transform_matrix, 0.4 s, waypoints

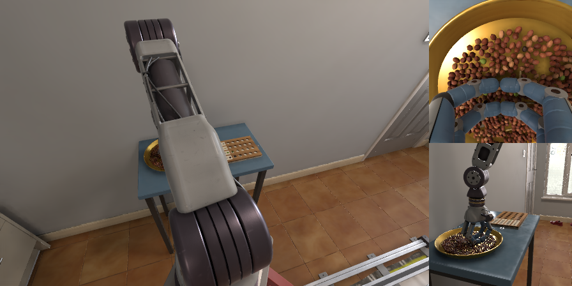R 623 -436 13, 2 -5 -100, 98 17 1, 0, tips 18 -9 131, 18 7 130, -18 6 131, -18 -6 131. Head -69 42. Camera 173 112 706, 27 -70 -66, -93 -36 0
matrix: -0.173 0.985 0.015 0.623 0.983 0.174 -0.053 -0.436 -0.055 0.006 -0.998 0.013; gripper: 0.000; thumb: 0.018 -0.009 0.131; index: 0.018 0.007 0.130; middle: -0.018 0.006 0.131; ring: -0.018 -0.006 0.131
head: -1.198 0.727

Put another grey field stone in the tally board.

matrix: -0.173 0.985 0.014 0.623 0.983 0.173 -0.052 -0.436 -0.054 0.005 -0.999 0.028; thumb: 0.018 -0.007 0.130; index: 0.018 0.005 0.129; middle: -0.018 0.001 0.128; ring: -0.018 -0.002 0.129
